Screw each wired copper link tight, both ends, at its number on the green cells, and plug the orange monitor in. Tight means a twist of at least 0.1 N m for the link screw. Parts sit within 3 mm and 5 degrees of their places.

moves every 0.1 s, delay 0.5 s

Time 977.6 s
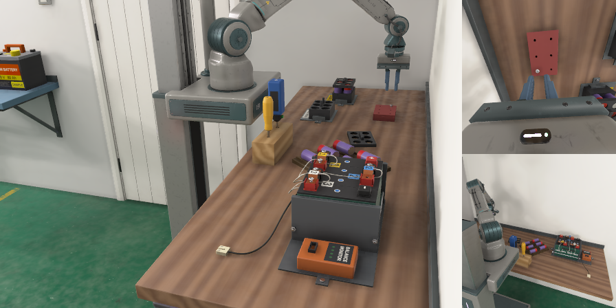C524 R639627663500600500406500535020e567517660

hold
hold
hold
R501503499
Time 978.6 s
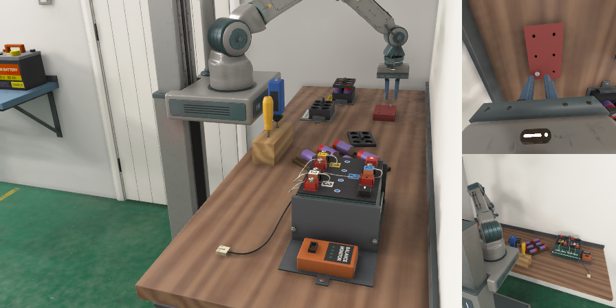C524 R639635664500600501406500535020e570523661

R500504500
hold
hold
hold
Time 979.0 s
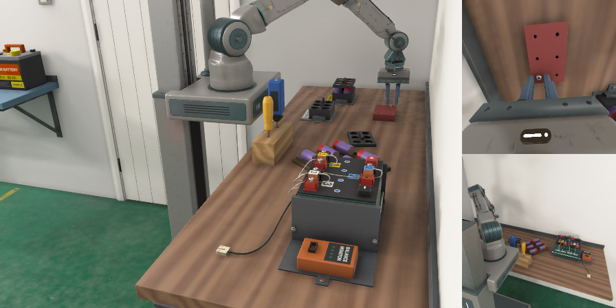C524 R640639663500600500407500536020e571526661

R500500500500500500480
hold
hold
hold
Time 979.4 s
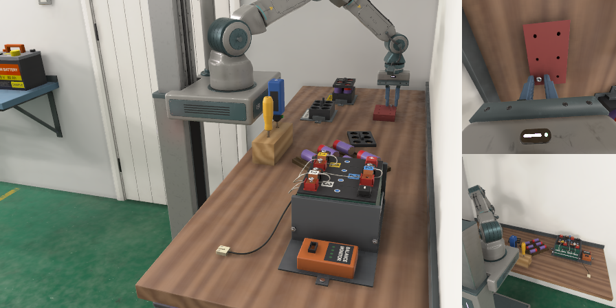C524 R640641663500600500407500536020e571527662

hold
hold
hold
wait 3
R500495499
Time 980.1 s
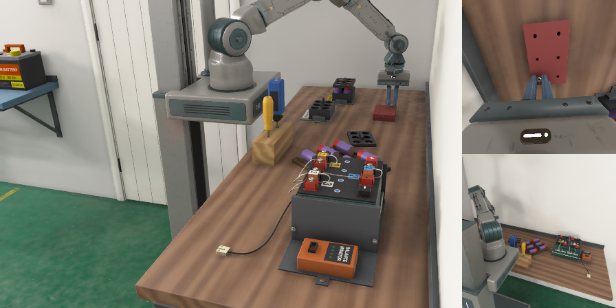C524 R640641664500600500407500536009e571527662

R500490499
R499486500
R499482500
R498473497
R497467491
R492464481
R488466470500500501500
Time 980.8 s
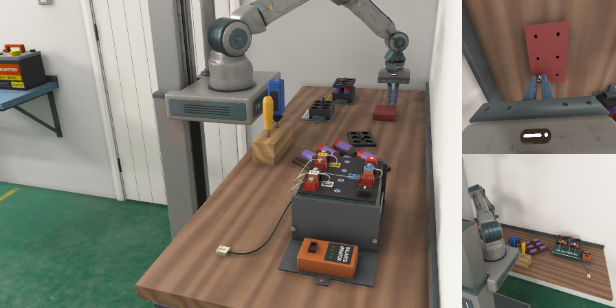C524 R640638663500600500407500536009e571526661

R484471460
R482477454
R480483451
R480487450
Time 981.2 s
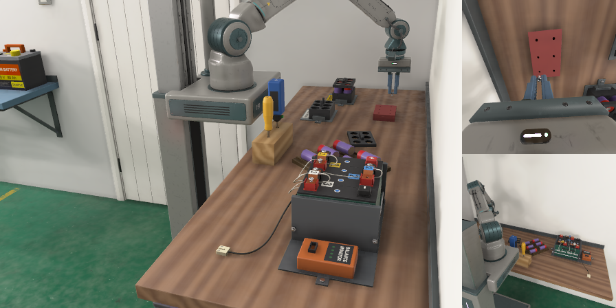C524 R639626661501600500407501536009e567518660

R480490449
R480493449
R479495448
R479496448
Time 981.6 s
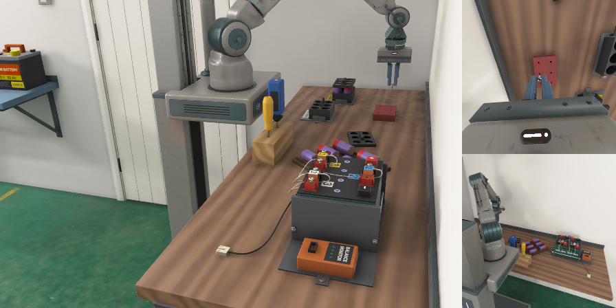C524 R632615643500600500407500536009e562505652

R480496449
R480497449
R480497449
R479497448
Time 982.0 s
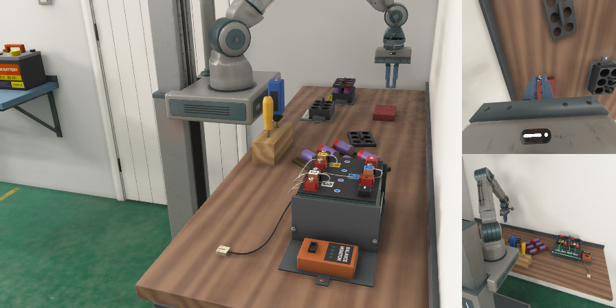C524 R622611618500600500407500536009e558495638

R479496448
R479497449
R480497449
R480497449
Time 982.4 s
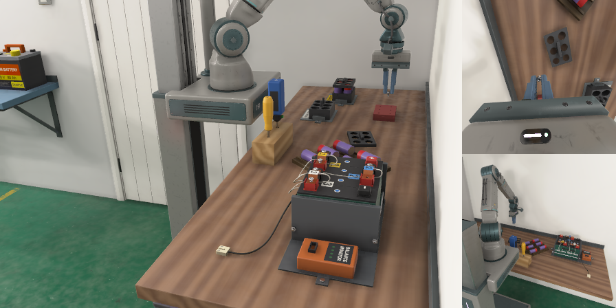C524 R615609599500600500407500536009e557491629

R480496448
R480496448
R479497449
R479497449
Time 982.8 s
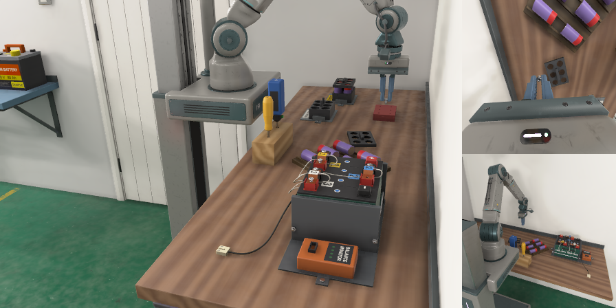C524 R606608577500600500407500535009e555489617

R480497449
R480497449
R480497449499500501500
R479497449
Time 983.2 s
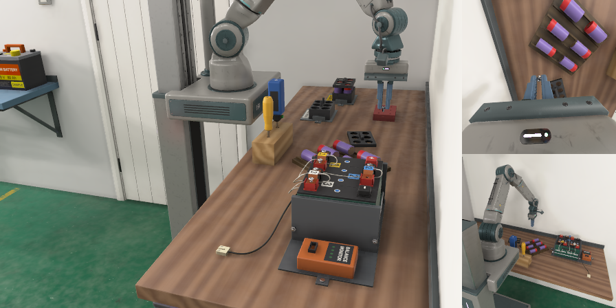C524 R596606552500600500407500535009e553490602

R479497449
R479497448
R480497448
R480497449e496518470
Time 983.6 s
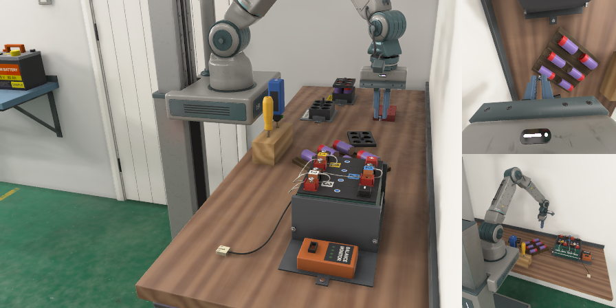C524 R589605532500600500406500535009e551492592

R480496449
R480497449
R480498450
R481500452
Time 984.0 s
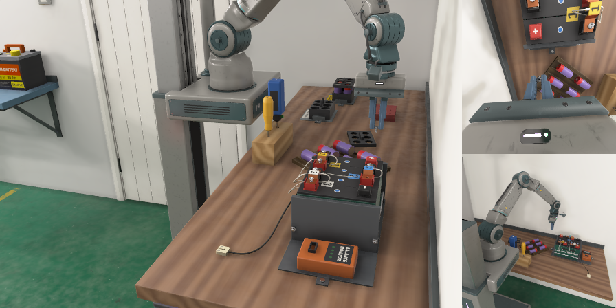C524 R580604510499600500406500535009e549497579

R483503457
R486506465
R491510476
R495513486
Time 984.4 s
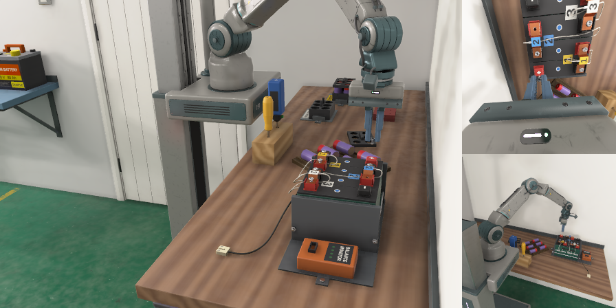C524 R571603487500600500406500535009e547506565

R498511495
R500506499
R500503501
R500502500
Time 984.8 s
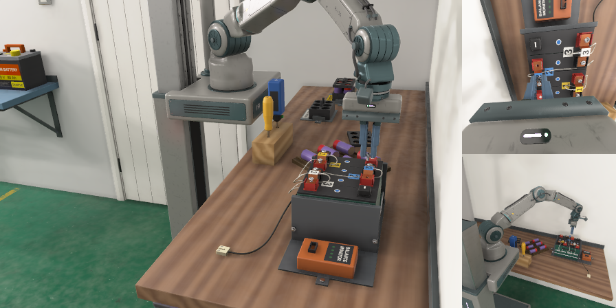C524 R565604470500600500406500535009e542517552

R500501500
hold
hold
R500500500
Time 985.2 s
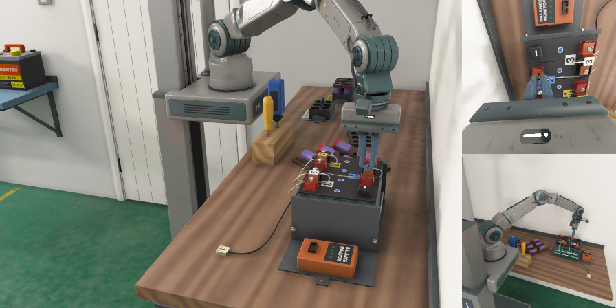C524 R564608468500600500406500535009e541522549

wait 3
R501502500
R501504501
R501505501
R501504500
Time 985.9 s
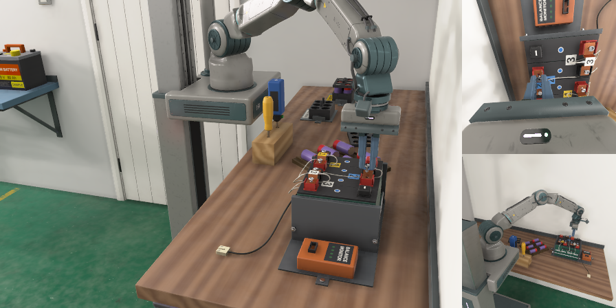C524 R564609468500600499406500535009e541522549

R501505500
R501505500
R500505501
R500505501
R500505500
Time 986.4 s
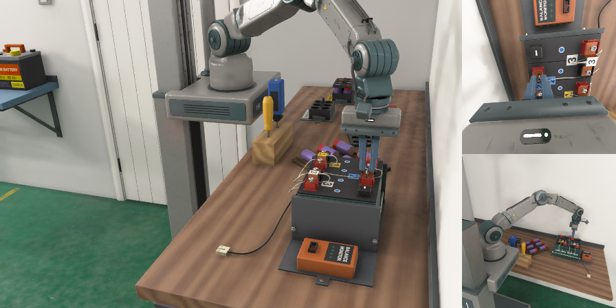C524 R564610468500600499406500535009e541522549

R500503500
R500501500
hold
hold
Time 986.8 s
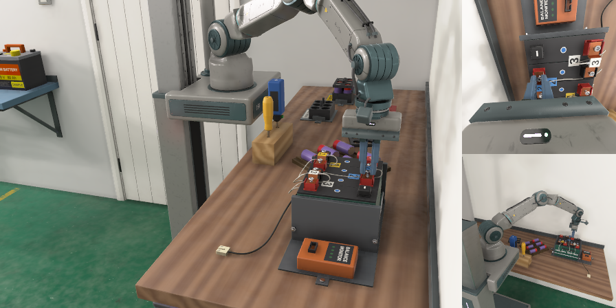C524 R564613468500600499406500535009e542524548

R500501500500500500511
hold
hold
hold
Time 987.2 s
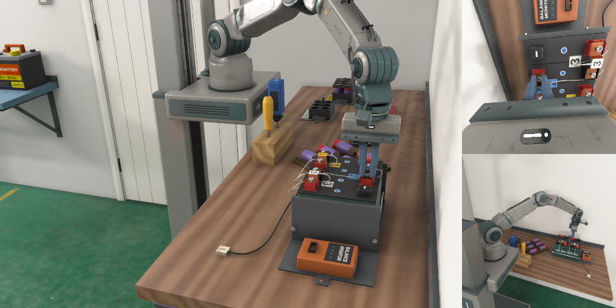C524 R564614468500600499406500535009e542524548

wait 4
R500499500
R500496500
R500491500
R500487500
R500484500
R500482500
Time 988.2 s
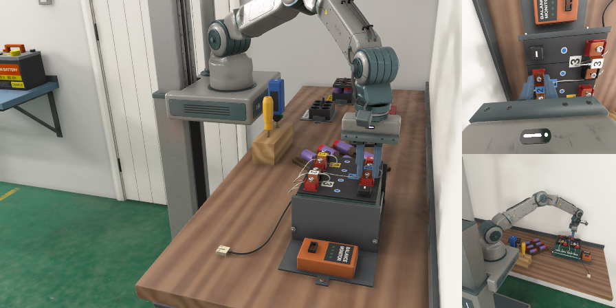C524 R564614468500600499406500535020e542524548

R500484500
R500490501
R500495500
hold
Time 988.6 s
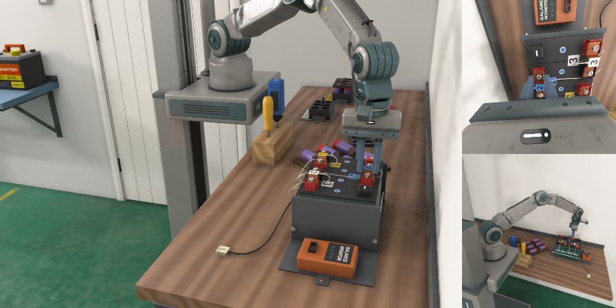C524 R564611468500600499406500535020e541523549

hold
hold
B498500497
B490500487
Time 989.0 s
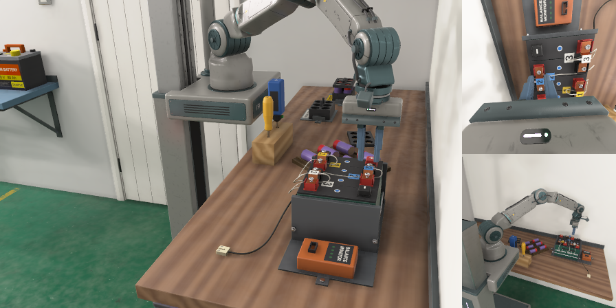C524 R564604468500600499406500535020e541520550

B479501473
R496499500 B468501457
B459502446
B452503438
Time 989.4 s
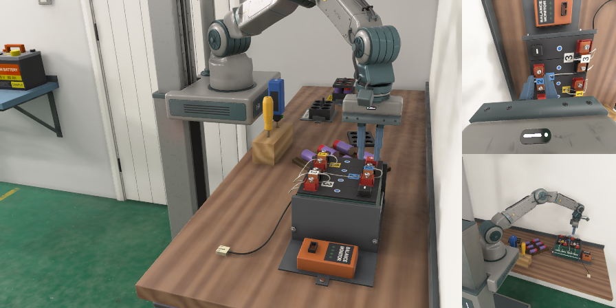C524 R564604468500600499407500536020e540520550

R499499500 B447503431
R498499500 B444504428
B443504426
R500499501500501500500 B444504427
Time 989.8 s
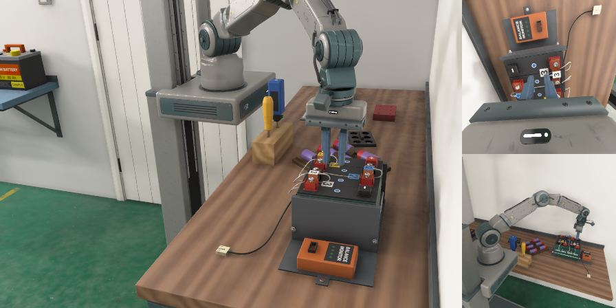C524 R540604465499600499410500544020e528520548

B447504433
R501500500500500500500 B453503440
R501500500 B460502450
B469502462
